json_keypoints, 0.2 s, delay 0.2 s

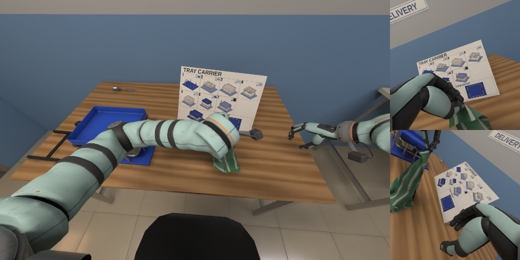R 426 -343 185, 5 13 -99, 81 57 12, 32, tips 13 17 105, 18 61 106, 3 62 105. L 425 -88 235, 21 -40 -89, -97 -19 -14, 0, tips 14 -35 103, 19 -45 104, 5 -35 104. Base. Head 4 44. Camera 139 3 583, 62 5 -78, 7 -100 -1
{"right": {"points": [420.6, -359.5, 303.8, 405.0, -358.1, 182.0, 447.0, -328.5, 188.0], "thumb": [12.7, 17.2, 104.6], "index": [17.8, 61.1, 105.7], "middle": [3.2, 61.8, 104.9]}, "left": {"points": [400.7, -39.7, 342.2, 415.6, -89.9, 233.7, 435.1, -86.1, 236.5], "thumb": [14.0, -35.4, 102.9], "index": [18.9, -44.5, 104.5], "middle": [5.2, -35.0, 103.8]}, "base": [0.0, 0.0, 0.000], "head": [0.071, 0.769]}

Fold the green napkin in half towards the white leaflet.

{"right": {"points": [417.7, -340.2, 298.3, 403.3, -345.2, 176.4, 445.8, -316.0, 181.2], "thumb": [12.9, 17.0, 104.8], "index": [17.8, 61.3, 105.8], "middle": [3.3, 61.8, 104.9]}, "left": {"points": [414.5, 16.5, 291.2, 429.5, -29.0, 180.7, 449.2, -24.2, 183.3], "thumb": [15.1, -49.1, 97.0], "index": [17.0, -35.4, 100.5], "middle": [4.4, -31.6, 101.8]}, "head": [0.068, 0.769]}
